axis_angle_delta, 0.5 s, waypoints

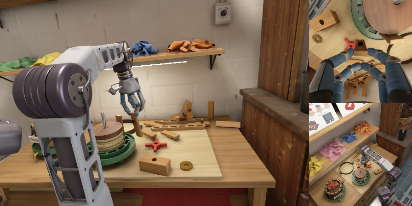R 661 -49 195, 7 -12 -99, 59 80 -5, 26, tips 19 -20 146, 18 22 147, -18 6 142, -18 -5 142. Base. Camera -54 -240 458, 94 14 -31, 11 -99 -11

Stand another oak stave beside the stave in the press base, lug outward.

position: 3.1 3.2 1.7; rotation: 0.05 -0.24 -0.97 51.8; gripper: 1.1; thumb: 0.0 1.8 -0.7; index: 0.0 -2.6 -1.0; middle: 0.0 -1.1 -0.6; ring: 0.0 1.1 -0.5
